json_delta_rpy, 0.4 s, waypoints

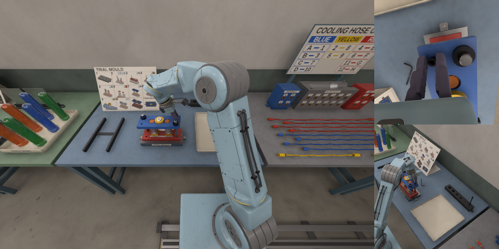R 496 244 165, 1 -38 -93, -100 -1 -1, 14. Base. Head 0 47. Camera 19 184 618, 68 0 -73, 0 -100 0

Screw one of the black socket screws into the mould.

{"arm": {"position": {"x": 1.1, "y": -1.0, "z": 1.8}, "rotation": {"roll": 22.1, "pitch": 0.3, "yaw": 0.0}}, "base": {"forward": -0.1, "left": 0.1, "turn_left": 0.0}, "head": {"pan": -0.1, "tilt": 0.0}}
